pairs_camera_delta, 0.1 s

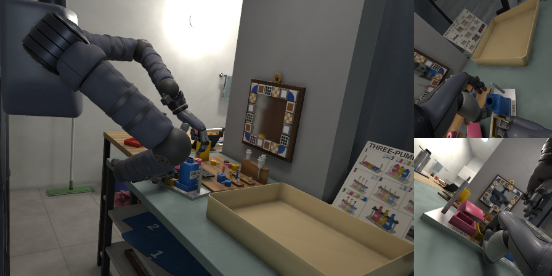R -140 152 1227, 34 65 68, 56 -72 41, 0, tips 21 44 80, 17 51 125, 6 44 75, -10 40 66, -22 39 60. L -54 41 1159, -12 97 22, -98 -15 9, 39, tips 15 -20 125, 23 -74 125, 6 -74 125, -10 -40 66, -22 -39 59. Base. Camera 456, 12 -97 -22

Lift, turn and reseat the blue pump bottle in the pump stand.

R: position x=+0 y=+1 z=+0 rotation rx=-0.1 ry=+0.0 rz=+0.0 thumb thumb_x=+0 thumb_y=+0 thumb_z=+0 index index_x=-1 index_y=+2 index_z=+0 middle middle_x=+0 middle_y=+0 middle_z=+0 ring ring_x=+0 ring_y=+0 ring_z=+0 little little_x=+0 little_y=-1 little_z=+0 | L: position x=-1 y=+5 z=+3 grip=-1 thumb thumb_x=+0 thumb_y=-1 thumb_z=+0 index index_x=+0 index_y=+1 index_z=+0 middle middle_x=+0 middle_y=+1 middle_z=+0 ring ring_x=+0 ring_y=+0 ring_z=+0 little little_x=+0 little_y=+0 little_z=+0 | base forward=+0 left=+0 turn_left=+0.0
